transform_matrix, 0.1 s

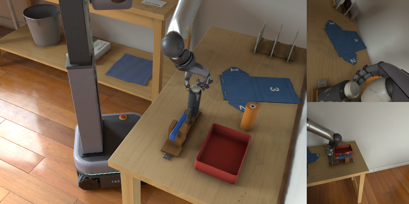R 302 -450 135, 0 0 -100, 100 8 0, 37, tips 12 15 104, 20 64 105, 6 64 105, -9 34 55. Base. Camera 37 -1233 773, 12 74 -66, 99 -13 3
matrix: -0.083 0.997 -0.003 0.302 0.997 0.083 0.001 -0.450 0.001 -0.003 -1.000 0.135; gripper: 0.037; thumb: 0.012 0.015 0.104; index: 0.020 0.064 0.105; middle: 0.006 0.064 0.105; ring: -0.009 0.034 0.055
base: 0.000 0.000 0.000

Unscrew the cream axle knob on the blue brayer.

matrix: 0.462 0.887 0.004 0.302 0.887 -0.462 -0.003 -0.450 -0.001 0.005 -1.000 0.136; middle: 0.006 0.065 0.105
